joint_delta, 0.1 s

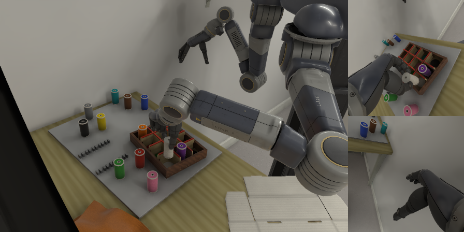R joints 95 9 -54 137 31 -108 -20, 324 -315 112, 0 0 -100, 100 0 0, 96, tips 15 -12 123, 21 106 124, 4 106 125, -13 107 122, -28 104 102. L joints 80 74 -87 102 104 -74 -54, 400 261 118, 0 0 -100, -30 95 0, 22, tips 15 -27 124, 23 -63 125, 6 -65 125, -10 -43 56, -22 -42 51. Torso joints 572. Base. Camera 384 872 627, 1 -82 -57, -100 -5 5

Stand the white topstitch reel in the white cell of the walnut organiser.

R498506501501504498506500 L510482469502478523485485t502479493i498510497m500511496r500500500l500500500 T499 B500500500
